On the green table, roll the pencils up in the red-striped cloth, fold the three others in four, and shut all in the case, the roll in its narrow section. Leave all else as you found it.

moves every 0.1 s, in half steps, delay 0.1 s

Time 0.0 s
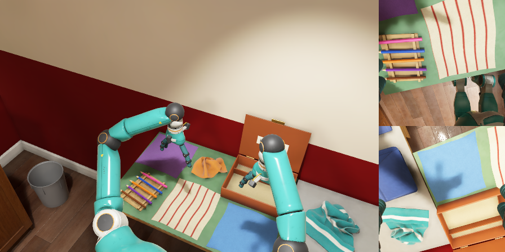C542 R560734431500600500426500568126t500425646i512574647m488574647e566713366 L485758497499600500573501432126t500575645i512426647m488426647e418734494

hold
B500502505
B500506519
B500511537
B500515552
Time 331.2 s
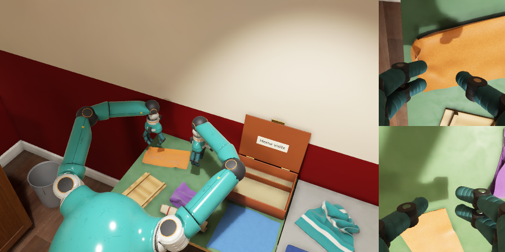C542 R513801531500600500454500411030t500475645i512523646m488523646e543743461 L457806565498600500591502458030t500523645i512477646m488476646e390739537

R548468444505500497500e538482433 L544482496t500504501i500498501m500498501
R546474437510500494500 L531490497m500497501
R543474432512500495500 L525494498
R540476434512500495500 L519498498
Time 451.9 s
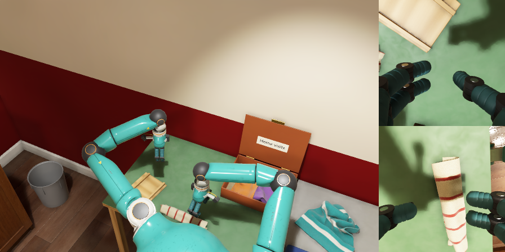C542 R508803464500600499447499415050t500466632i512533632m488533631e577735443 L464788525500600500511500599024t500521645i512480646m488479646e400747488

R450518513500488500500 L471500512500516502500
R454518514500488500500 L473500510500514500500
R458516513502490500500 L475500509500512500500
R467512509501492502500 L482500506500510500500
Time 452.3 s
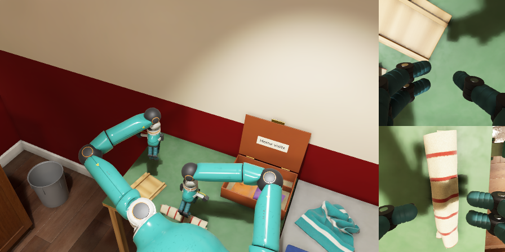C542 R497807467501600499455500411050t500466631i512533632m488533632e567738447 L458788527500600500522500597024t500521645i512480646m488479646e398748486

R478508505 L488500505500506500500
R491504502500498500500 L493500503
L498500501
R500500500
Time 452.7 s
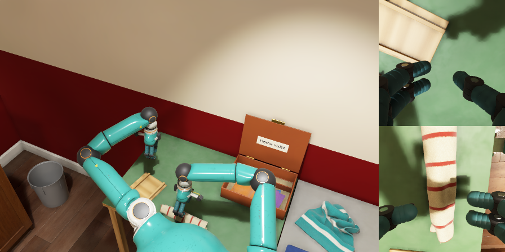C542 R493808468500600500457500410050t500466631i512533632m488533632e565740448 L456788528500600500526500597024t500521645i512480646m488479646e397748485

L502500500500502500500
hold
L500500500
R500502500t500498503i500502504m500503504
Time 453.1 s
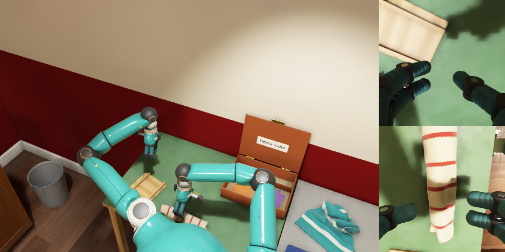C542 R493808468500600500457500410050t500466631i512533632m488533632e565739448 L456788528500600500527500596024t500521645i512480646m488479646e397748485

R500508500
R500518500t500499502i500502503m500502503e498502501
R500528500
R502534500500502500500
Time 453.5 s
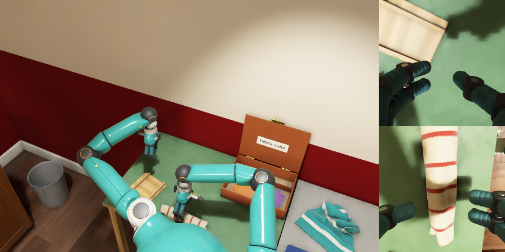C542 R493812468500600500457500410054t500464633i512535635m488536635e564740449 L456788528500600500527500596024t500521645i512480646m488479646e397748485

R502540500
R502540500
R500540500
R500540500e497516505
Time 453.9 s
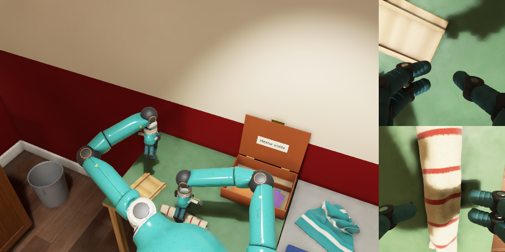C542 R494820468500600500456500410054t500465633i512535635m488536635e564746451 L456788528500600500527500596024t500521645i512480646m488479646e397748485

R500538500500502500500
R500532500
R502524500
R500516500
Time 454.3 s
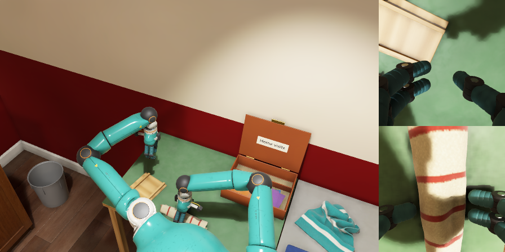C542 R494827468500600500456500410054t500465633i512535635m488536635e564749452 L456788528500600500527500596024t500521645i512480646m488479646e397747485

hold
R500502500
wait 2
R500502500
hold
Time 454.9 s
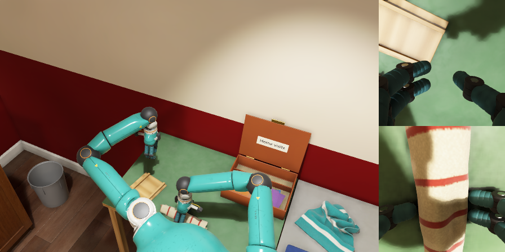C542 R494829468500600500456500410054t500465633i512535635m488536635e564749452 L456788528500600500527500596024t500521645i512480646m488479646e397747485

hold
R500502500
hold
R500502500
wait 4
Rt500506496i500495495m500495495
hold
R500502500m500495496
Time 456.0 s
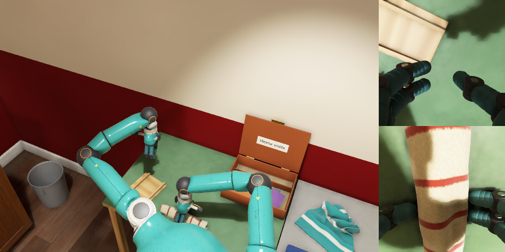C542 R494829468500600499456500410048t500467632i512533633m488533633e564750452 L456788528500600500527500596024t500521645i512480646m488479646e397747485

Rt500501499i500496499m500496499
Rt500499500i500495500m500495500
R500502500m500495500
Rt500506500i500495500m500495500
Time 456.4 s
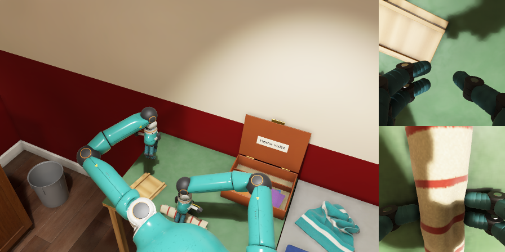C542 R494829468500600500456500410041t500469630i512528631m488528631e564750452 L456788528500600500527500596024t500521645i512480646m488479646e397747485

Ri500495500m500495500
Ri500495500m500495500
R500502500t500503500i500495500m500495500
Rt500503500i500495500m500495500
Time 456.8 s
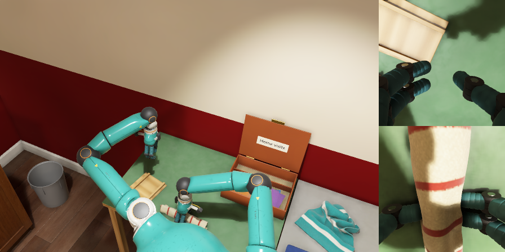C542 R494829468500600500456500410031t500474630i512523631m488523631e563750452 L456788528500600500527500596024t500521645i512480646m488479646e397747485

Rt500498500i500495500m500495500
Ri500495500m500495500
Ri500494499m500494499
Ri500494499m500494499
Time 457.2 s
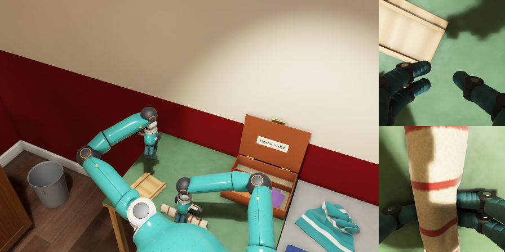C542 R494830468500600500456500410030t500472630i512519631m488519631e563750452 L456788528500600500527500596024t500521645i512480646m488479646e397747485

R500502500i500494499m500494499
hold
Ri500495500m500495500
Ri500495500m500495500
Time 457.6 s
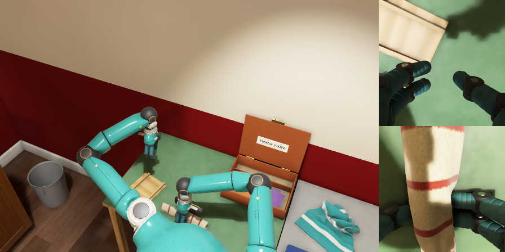C542 R494830468500600500456500410027t500470630i512515631m488515631e563750452 L456788528500600500527500596024t500521645i512480646m488479646e397747485

Rt500495501i500494500m500499500
R500502500i500494500
R500502500i500494500
Ri500494500
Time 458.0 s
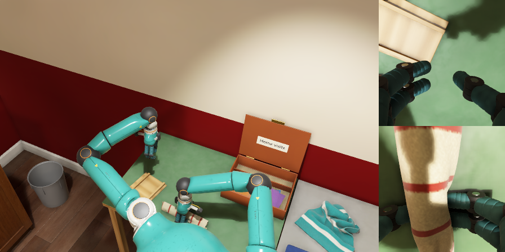C542 R494830468500600500456500410026t500468630i512509631m488513631e563750452 L456788528500600500527500596024t500521645i512480646m488479646e397747485

Ri500494500m500501500
Rt500498502i500494500
Rt500500501i500499498m500498499
Rt500503500i500498497m500496498
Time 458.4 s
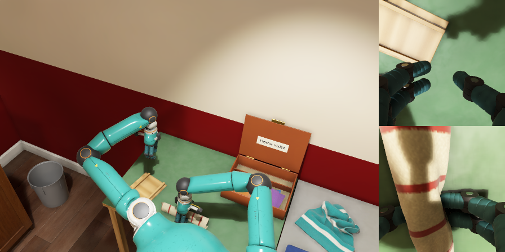C542 R494830468500600500456500410026t500466631i512504632m488514631e563750452 L456788528500600500527500596024t500521645i512480646m488479646e397747485

R502502500
hold
Rm500499500
hold
